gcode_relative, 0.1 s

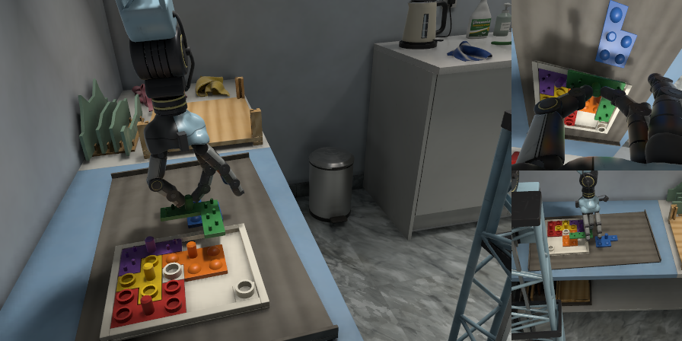R 538 -293 115, -2 2 -100, -97 -23 2, 10, tips 0 -19 174, 30 96 176, 0 15 177, -30 97 176. Camera 507 384 506, -14 -87 -46, -98 20 -6

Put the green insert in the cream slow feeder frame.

G91 G1 X-10.2 Y11.8 Z-7.6 A0.1 B0.2 C0.1 S0.0
